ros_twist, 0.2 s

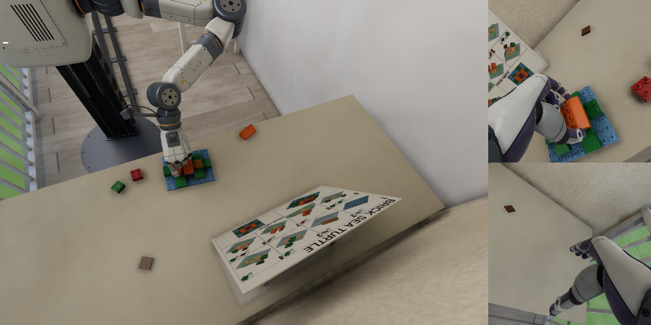R 515 -78 244, 0 0 -100, 100 0 0, 96, tips 15 -12 123, 21 106 124, 4 106 125, -13 107 122, -28 104 102. L 486 304 58, 0 0 -100, -100 -1 0, 40, tips 16 -7 124, 15 -80 126, 6 -45 63, -10 -42 56, -22 -42 51. Base. Camera 853 348 738, -42 23 -88, 28 95 11

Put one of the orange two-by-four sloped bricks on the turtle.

right_twist: {linear: {x: 0.000, y: 0.000, z: 0.000}, angular: {x: 0.00, y: 0.00, z: 0.00}}
right_gripper: {position: 0.096}
right_thumb: {thumb_x: 0.000, thumb_y: 0.000, thumb_z: 0.000}
right_index: {index_x: 0.000, index_y: 0.000, index_z: 0.000}
right_middle: {middle_x: 0.000, middle_y: 0.000, middle_z: 0.000}
right_ring: {ring_x: 0.000, ring_y: 0.000, ring_z: 0.000}
right_little: {little_x: 0.000, little_y: 0.000, little_z: 0.000}
left_twist: {linear: {x: 0.003, y: 0.014, z: -0.012}, angular: {x: 0.00, y: 0.00, z: 0.00}}
left_gripper: {position: 0.025}
left_thumb: {thumb_x: 0.000, thumb_y: 0.000, thumb_z: 0.000}
left_index: {index_x: 0.000, index_y: 0.000, index_z: 0.000}
left_middle: {middle_x: 0.000, middle_y: 0.000, middle_z: 0.000}
left_ring: {ring_x: 0.000, ring_y: 0.000, ring_z: 0.000}
left_little: {little_x: 0.000, little_y: 0.000, little_z: 0.000}
cmd_vel: {linear: {x: 0.000, y: 0.000}, angular: {z: 0.00}}
